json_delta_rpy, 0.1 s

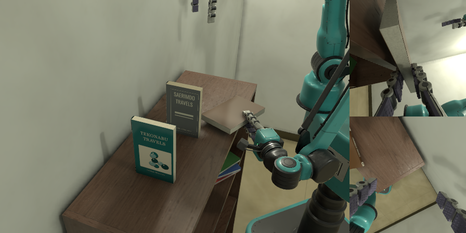R 461 -403 247, 0 0 -100, 0 -100 0, 116. L 458 -61 23, -17 -98 -4, -5 -3 100, 18. Camera 993 644 639, -31 -76 -58, -93 38 0

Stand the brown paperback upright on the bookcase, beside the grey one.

{"left": {"position": {"x": 1.8, "y": -9.5, "z": 11.1}, "rotation": {"roll": 2.7, "pitch": -4.7, "yaw": 0.7}, "grip": 0.00}}
